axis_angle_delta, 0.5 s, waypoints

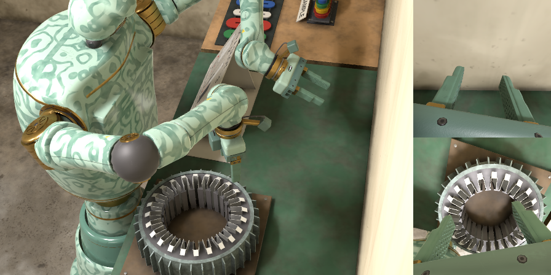R 417 -53 253, -1 1 -100, 61 -79 -1, 80. L 565 245 269, 90 4 -43, -1 -99 -11, 50. Base. Camera 824 -1024 1448, -30 63 -72, 93 37 -6

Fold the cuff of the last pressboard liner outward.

done
